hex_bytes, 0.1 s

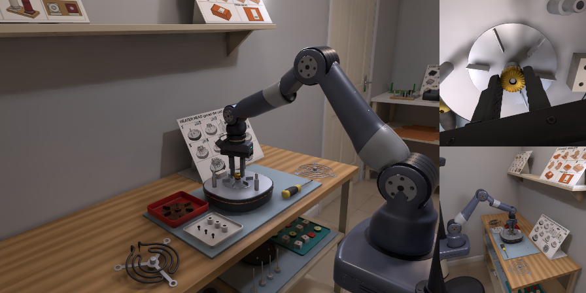R 42 459 1071, 0 100 1, -89 -1 46, 28. Base. Camera 571, -2 31 95, 100 5 0

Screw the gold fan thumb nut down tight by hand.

8008058037FD8139A7FFF800800800
